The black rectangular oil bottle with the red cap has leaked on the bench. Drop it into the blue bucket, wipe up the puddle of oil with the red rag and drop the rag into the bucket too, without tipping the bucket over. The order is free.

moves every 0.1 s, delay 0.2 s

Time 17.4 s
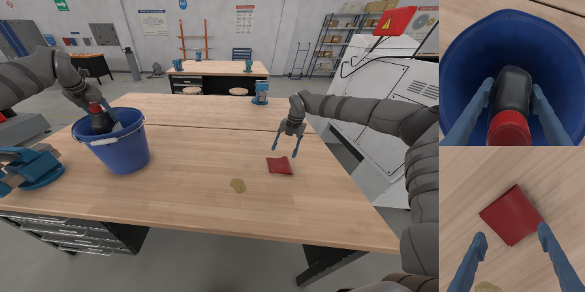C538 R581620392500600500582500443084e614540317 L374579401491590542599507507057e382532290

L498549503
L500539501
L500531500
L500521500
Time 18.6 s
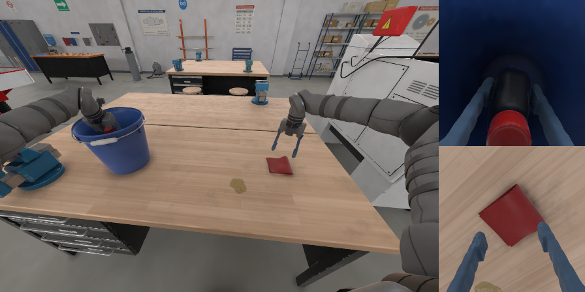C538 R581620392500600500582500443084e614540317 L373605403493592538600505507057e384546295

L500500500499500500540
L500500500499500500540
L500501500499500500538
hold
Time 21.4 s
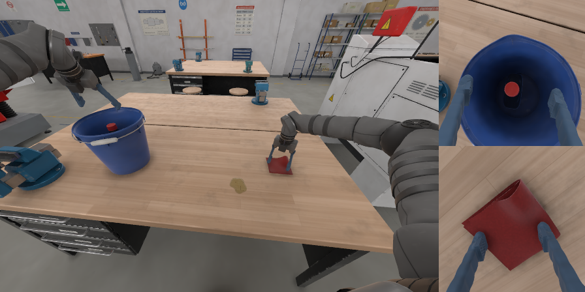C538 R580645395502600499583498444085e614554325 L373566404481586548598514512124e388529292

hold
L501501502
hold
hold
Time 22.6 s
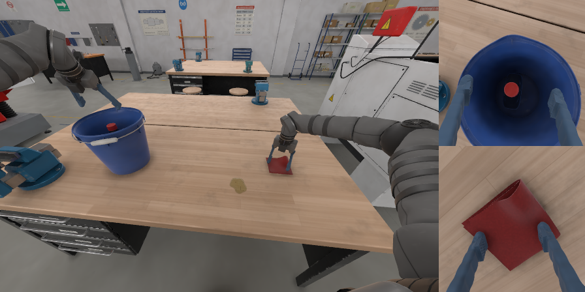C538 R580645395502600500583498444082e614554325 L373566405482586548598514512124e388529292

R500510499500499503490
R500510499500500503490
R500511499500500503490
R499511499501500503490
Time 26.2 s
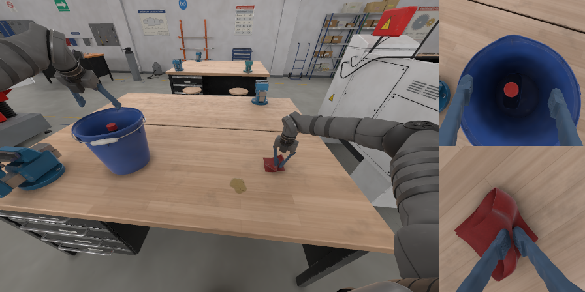C538 R581646395500600500583500444004e615554324 L373566405481586548598514512124e388529292

hold
hold
hold
hold
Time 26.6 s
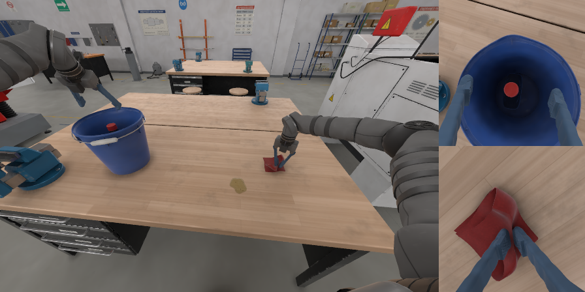C538 R581646395500600500583500444004e615554324 L373566405481586548598514512124e388529292

hold
hold
hold
hold
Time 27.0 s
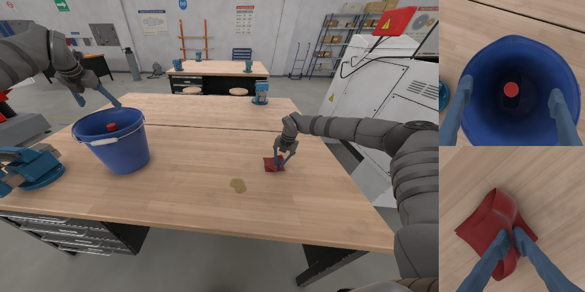C538 R581646395500600500583500444004e615554324 L373566405481586548598514512124e388529292

hold
hold
hold
hold
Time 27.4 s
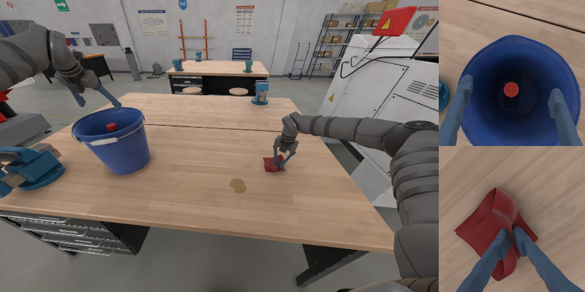C538 R581646395500600500583500444004e615554324 L373566405481586548598514512124e388529292

hold
hold
hold
hold
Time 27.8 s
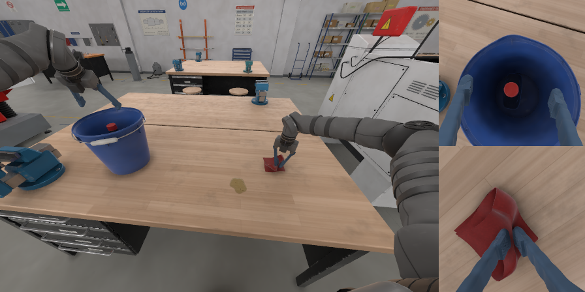C538 R581646395500600500583500444004e615554324 L373566405481586548598514512124e388529292

hold
hold
R491504493
R481500486
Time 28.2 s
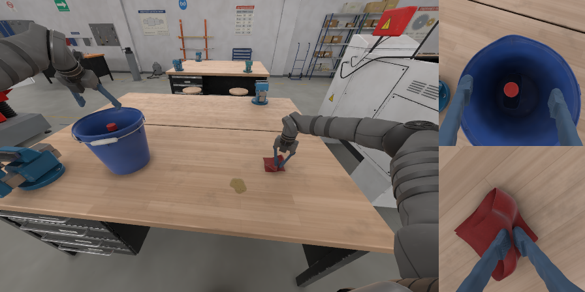C538 R581646395500600500583500444004e615554324 L373566405481586548598514512124e388529292

R467497476
R457495468
R450495463500500501495
R447496461e497492501 L500500500
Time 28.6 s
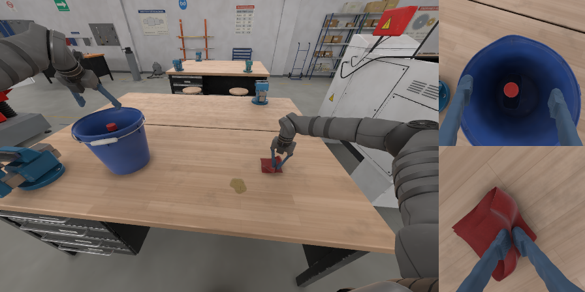C538 R575645391500600500583500444003e616553323 L373566404481586548598514512124e388529292

R447498461
R447499461
R447500460
R447500460
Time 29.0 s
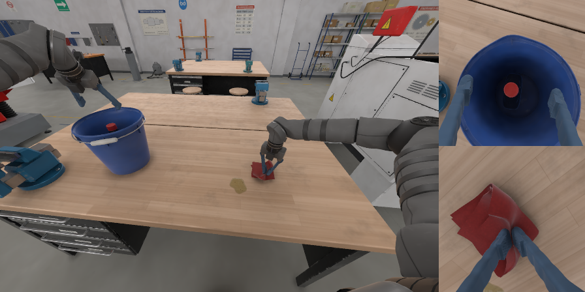C538 R561640376500600501582500443002e617547320 L376562406482586548598514510124e389525293

R446500460
R447501460
R449504462
R452507466
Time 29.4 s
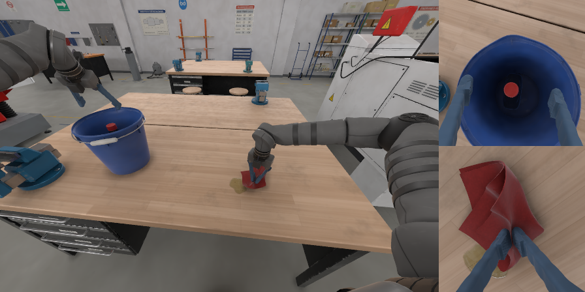C538 R544640364500600501582500443002e612547323 L376562406482586548598514511124e389525293

R454506476
R456504488
R462502505
R469500519
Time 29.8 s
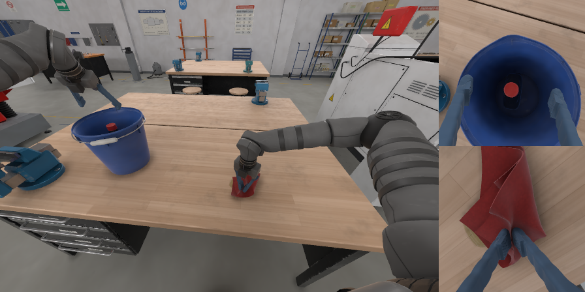C538 R528642354500600500582500442002e604548328 L376562406482586548598514511124e389525293

R483500531
R498501535
R515501532
R528500523
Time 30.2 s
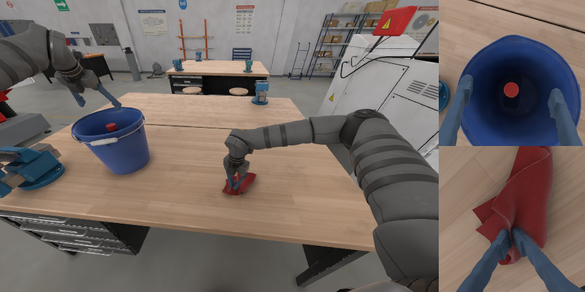C538 R518646361500600499583500444002e593552336 L373566404481586548598514512124e388529292

R535500507
R535500492
R526501476
R513501467
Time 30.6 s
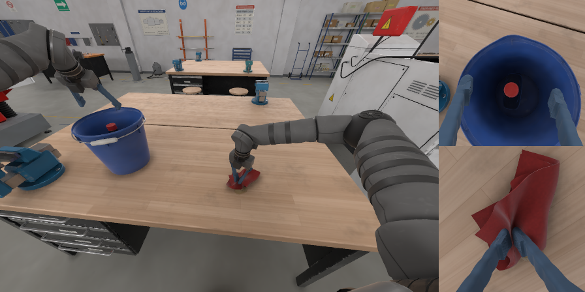C538 R525646368499600500583501444002e596553335 L373566404482586548598514512124e388529292

R496501465
R481500469
R470500482
R464500497
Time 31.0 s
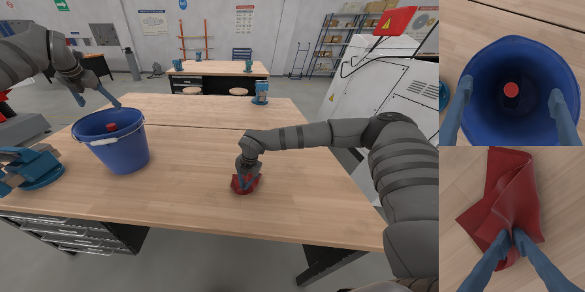C538 R531642357499600501582501442002e605548328 L376562406482586548598514510124e389525293

R468500514
R476500527
R493501534
R508501535
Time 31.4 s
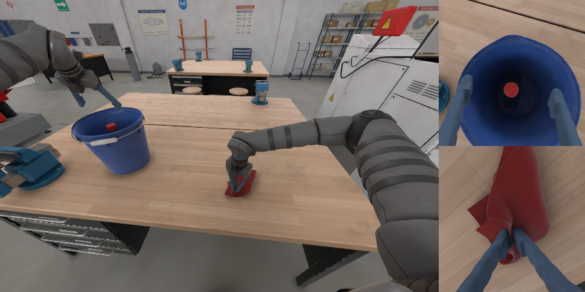C538 R521642356500600500582500443002e597548332 L376562405482586548598514511124e389525293

R523500527
R533500514
R535500497
R531501481
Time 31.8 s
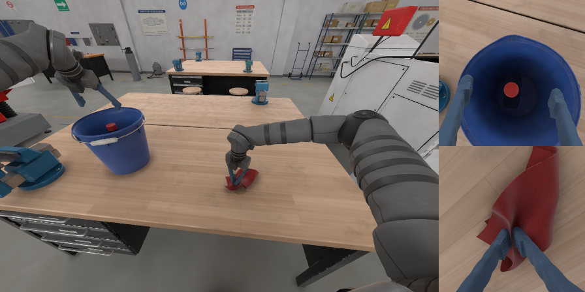C538 R521646367499600500583500444002e593553336 L373566404481586548598514512124e388529292

R518501470
R503501464
R486500468
R473500476
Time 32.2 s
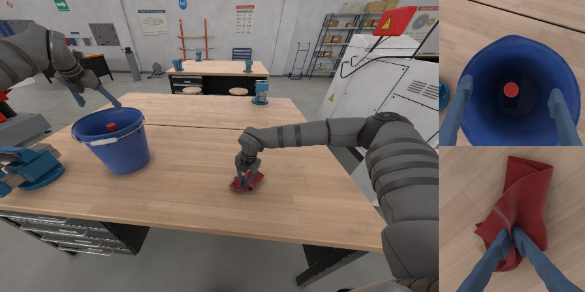C538 R532642360499600501582501443002e604549328 L376562406482586548598514510124e389525293

R466500492
R465500507
R474500523
R486501533
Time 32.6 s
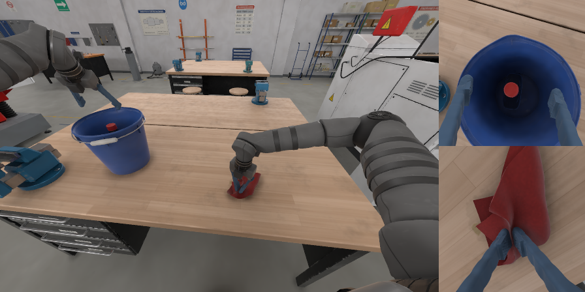C538 R524642354500600500582500443002e601549330 L376562405482586548598514511124e389525293

R503500535
R518500531
R530501518
R536500504
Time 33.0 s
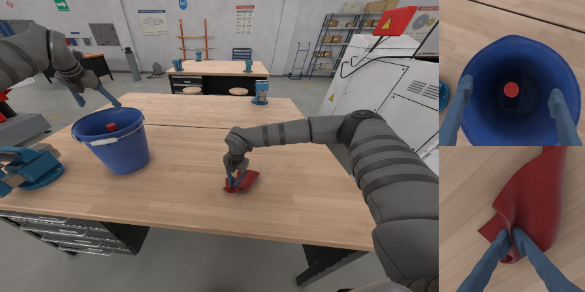C538 R518646365500600499583500444002e592553336 L373566404481586548598514512124e388529292

R532500486
R524500473
R508501466
R493501465
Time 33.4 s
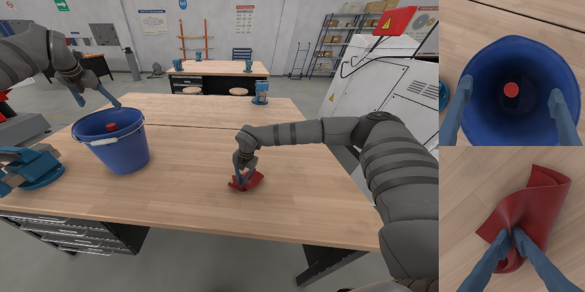C538 R528646366499600500583501444002e599553333 L373566404482586548598514512124e388529292

R477501474
R466500485e473498513
R458500500
R455499512
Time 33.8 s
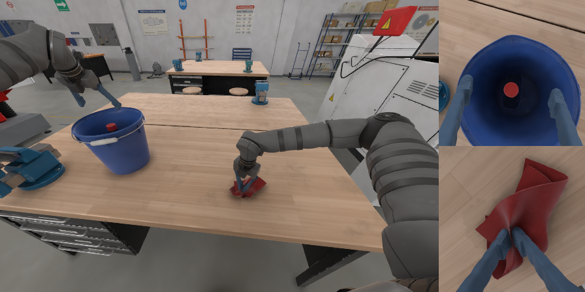C538 R528642354500600500582500443002e604549328 L376562406482586548598514511124e389525293

R453497520
R453496523
R452495524
R452496524
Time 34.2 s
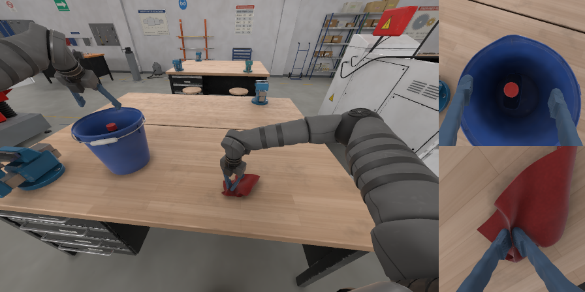C538 R515642357500600499582500443002e592548334 L376562406482586548598514511124e389525293

R457498522
R464500519
R476500512
R487500507
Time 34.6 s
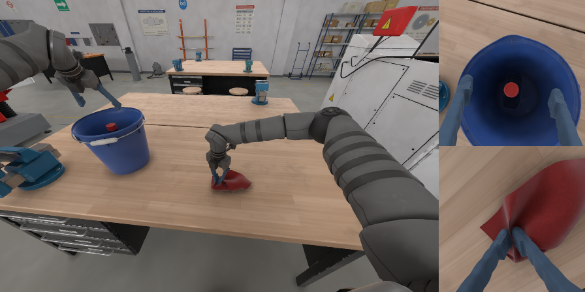C538 R498645366500600499583500444002e575553341 L373566404481586548598514512124e388529292

hold
hold
hold
hold
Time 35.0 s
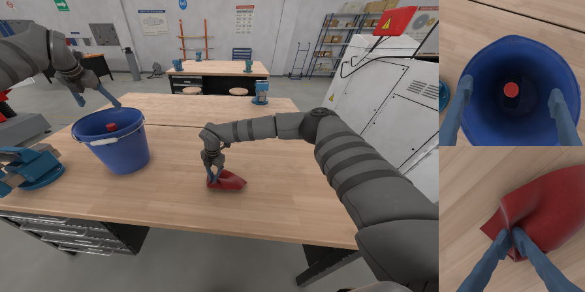C538 R496641367500600500582500443002e570550339 L376562406482586548598514511124e389525293

hold
hold
hold
hold
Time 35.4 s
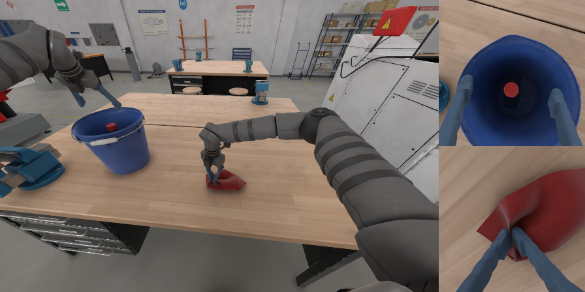C538 R496641367500600500582500443002e570550339 L376562406482586548598514510124e389525293

hold
hold
hold
hold
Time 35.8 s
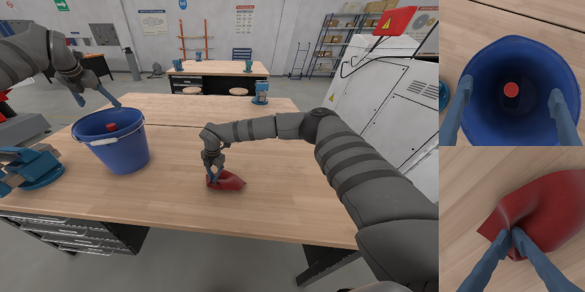C538 R496641367500600500582500443002e570550339 L376562406482586548598514511124e389525293

hold
hold
hold
R499489500 L509499494502503499500
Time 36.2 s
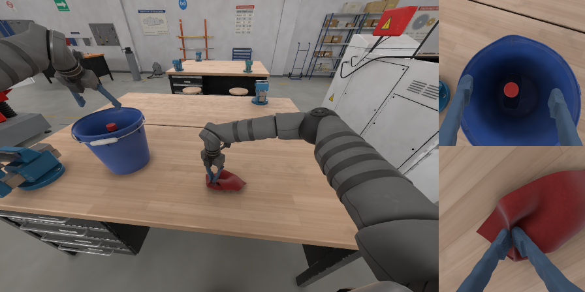C538 R496641367500600500582500443002e570550339 L376562406482586548598514511124e389525293

R499476500 L519499487504505498500e473504479
R499457500500499500500 L534497477507509496500
R499443498500498500500 L546496469510512495500
R498433498500497499500 L555495464511515494500
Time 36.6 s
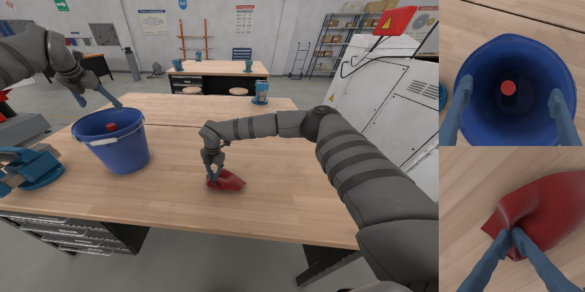C538 R492639364499600500582501443002e567551336 L375564400484585550599513508124e383528287

R497428497 L559494460512516493500
R496427496499497499500 L561494459512517492500
R495426496 L562495458512517492500
R494425495499497500500 L562495458512517492500
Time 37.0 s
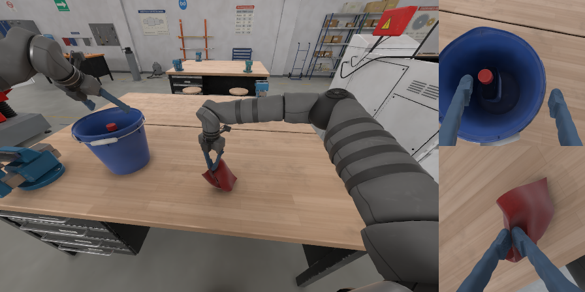C538 R495617367500600501583501445002e572537337 L395561393497579562600508494124e372529277

R493426494500497500500 L562495458512517492500
R492426493500497500500 L562495458512517492500
R491426492500497499500 L563495458512517492500
R490426492 L562495458512517492500
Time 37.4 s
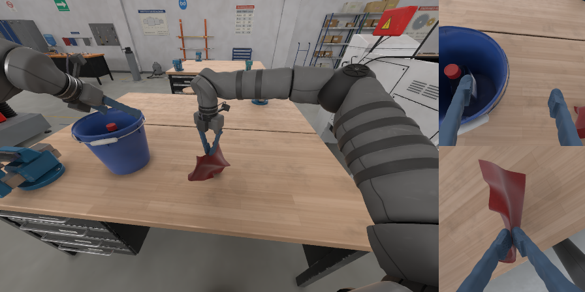C538 R490593364499600500585501448002e568524332 L411559378515569571598502478124e360534264

R490426492500497499500 L562496458512518492500e488516478
R491428492 L562495458512518492500e490514481
R491431492500497500500 L563495458513518492500e492513484
R492441493 L562495458512517492500
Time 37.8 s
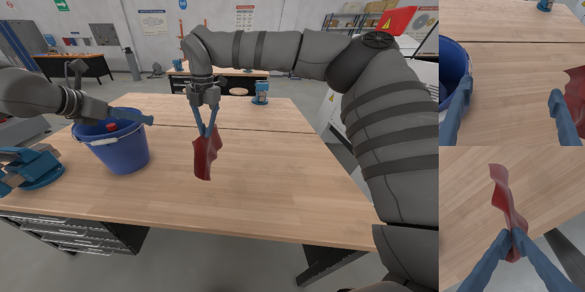C538 R488574364500600500587500451002e565515331 L431562366531558575593499462124e358544257

R494454495 L562495458512517492500
R496472497500499500500 L561495458512517493500
L558496460512516493500
L549496465510514494500
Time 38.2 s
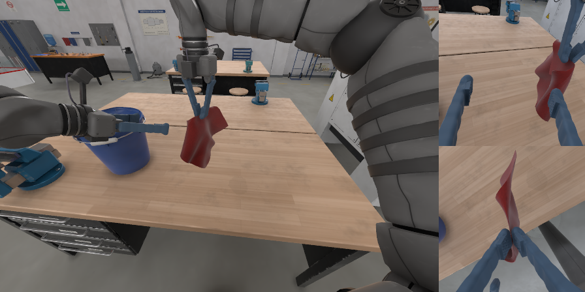C538 R486556362500600500588500453002e560505325 L451560354549544575584498447124e356548253

R500499500 L538497473508511495500
L524498483505508497500
L513499491
hold
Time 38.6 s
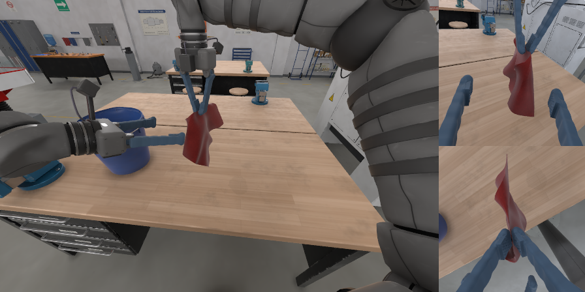C538 R488550361500600500588500452002e560500321 L467555343563533571575500434124e355548255

L502500499
hold
hold
hold
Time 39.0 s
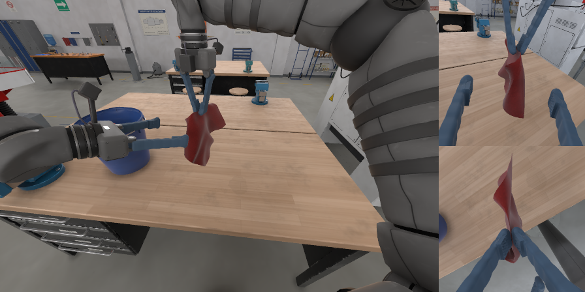C538 R486554362500600500589500454002e559504324 L468558342564532570574500433124e356553254

hold
hold
hold
hold
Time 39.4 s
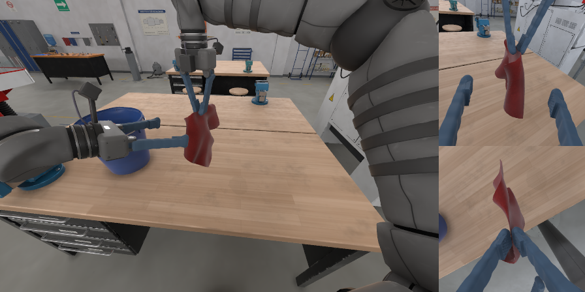C538 R486554362500600500589500454002e559504324 L468558342564532570574500433124e356553254

hold
hold
hold
hold
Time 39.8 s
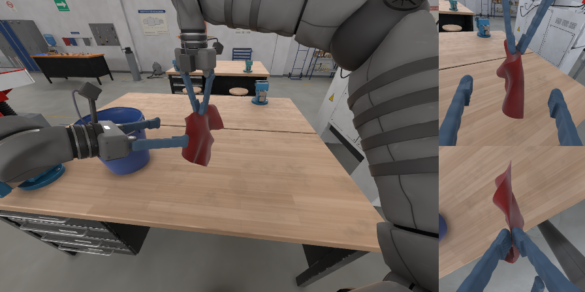C538 R486554362500600500589500454002e559504324 L468558342564532570574500433124e356553254

R500499500
hold
hold
hold
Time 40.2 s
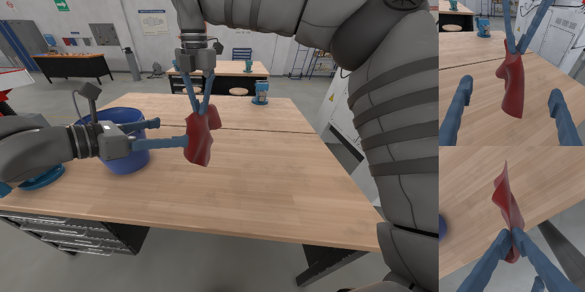C538 R488550361500600500588500452002e560500321 L469555341565532569573500431124e356549255

hold
hold
hold
hold
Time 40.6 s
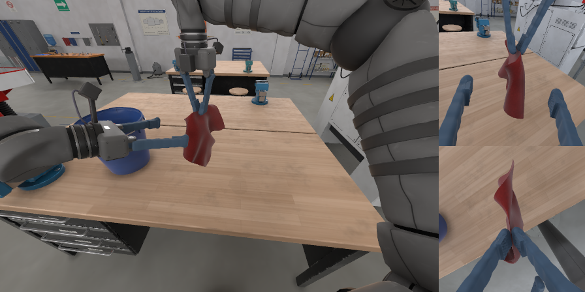C538 R488550361500600500588500452002e560500321 L469555341565532569573500431124e356549255

hold
hold
hold
hold
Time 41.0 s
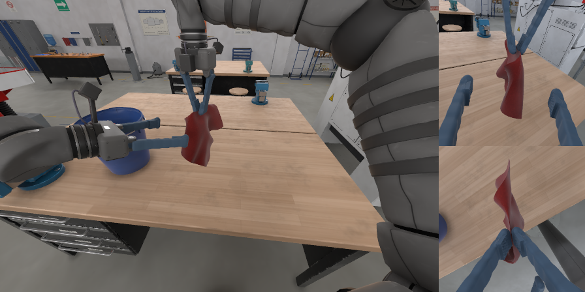C538 R488550361500600500588500452002e560500321 L469555341565532569573500431124e356549255

hold
hold
hold
hold
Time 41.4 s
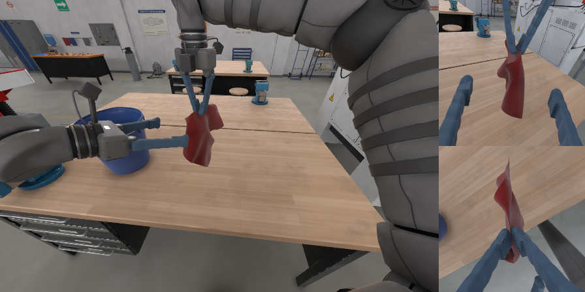C538 R488550361500600500588500452002e560500321 L469555341565532569573500431124e356549255

hold
hold
hold
hold
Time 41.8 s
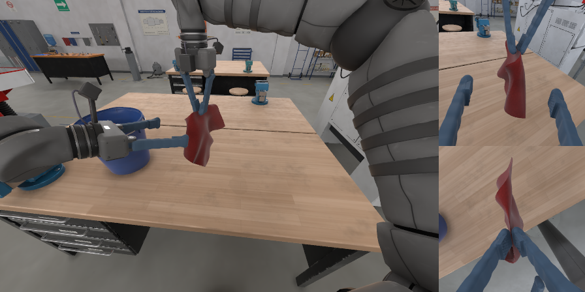C538 R488550361500600500588500452002e560500321 L469555341565532569573500431124e356549255

hold
hold
hold
hold
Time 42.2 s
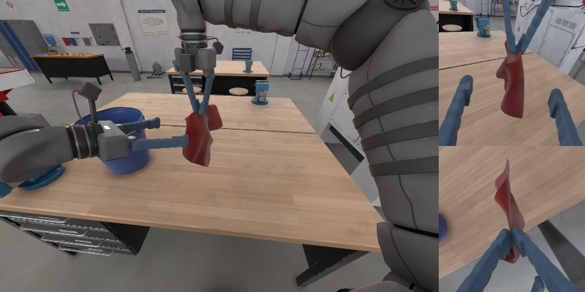C538 R488550361500600500588500452002e560500321 L469555341565532569573500431124e356549255

hold
hold
hold
hold
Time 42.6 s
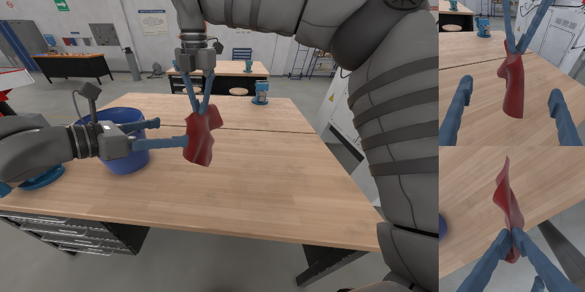C538 R486554362500600500589500454002e559504324 L468558342564532570574500433124e356553254

hold
hold
hold
hold
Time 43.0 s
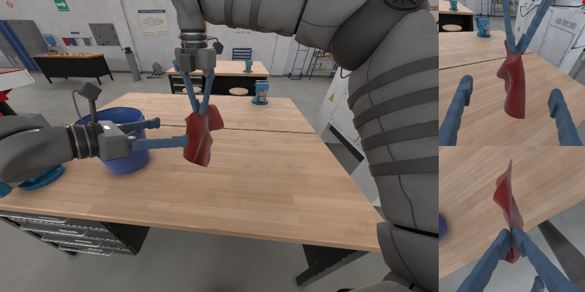C538 R488550361500600500588500452002e560500321 L469555341565532569573500431124e356549255

hold
hold
hold
hold
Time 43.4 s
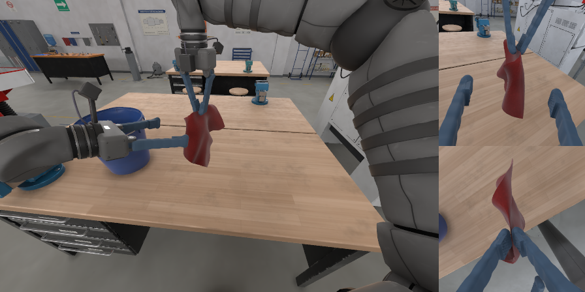C538 R488550361500600500588500452002e560500321 L469555341565532569573500431124e356549255

hold
hold
hold
hold
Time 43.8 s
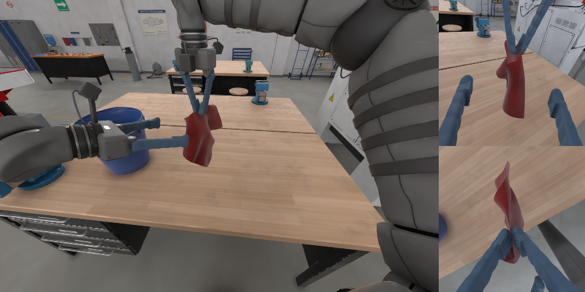C538 R488550361500600500588500452002e560500321 L469555341565532569573500431124e356549255

L505503506
L512507513
L521513524e514504533
L527517532e519507543
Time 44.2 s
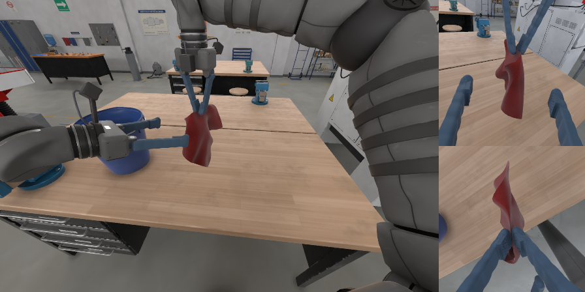C538 R488550361500600500588500452002e560500321 L470555342565532569573500431124e356549256

L531519536e523509547
L532519536e526511547
L531517535e527512543
L530516533e526512539
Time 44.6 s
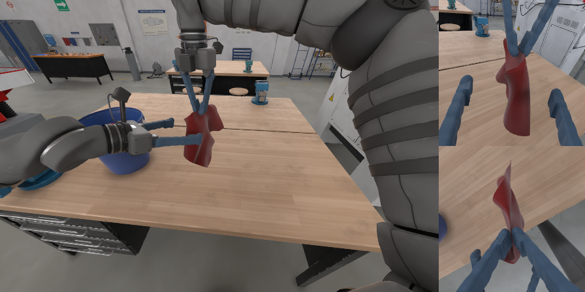C538 R488550361500600500588500452002e560500321 L478560351565532569573500431124e361551267

L526513529e524511533
L521511523500499499500e520509526
L514507515
hold
